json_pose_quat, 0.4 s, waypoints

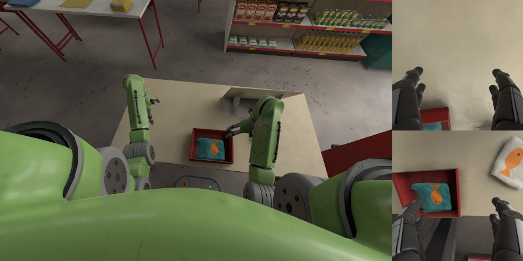R 387 -199 203, -1 8 -100, -1 -100 -8, 126, tips 19 -74 146, 18 74 146, -18 74 147, -18 -74 147. L 507 326 163, 10 0 -99, 99 -4 10, 126, tips 18 75 147, 18 -74 146, -18 -74 146, -18 74 146. Base. Camera 93 7 843, 42 5 -91, 11 -99 0
{"right": {"position": [0.387, -0.199, 0.203], "rotation": [0.042, -0.999, 0.004, 0.005], "gripper": 0.126, "thumb": [0.019, -0.074, 0.146], "index": [0.018, 0.074, 0.146], "middle": [-0.018, 0.074, 0.147], "ring": [-0.018, -0.074, 0.147]}, "left": {"position": [0.507, 0.326, 0.163], "rotation": [0.034, 0.722, 0.690, 0.037], "gripper": 0.126, "thumb": [0.018, 0.075, 0.147], "index": [0.018, -0.074, 0.146], "middle": [-0.018, -0.074, 0.146], "ring": [-0.018, 0.074, 0.146]}, "base": [0.000, 0.000, 0.000]}

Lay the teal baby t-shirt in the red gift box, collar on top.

{"done": true}
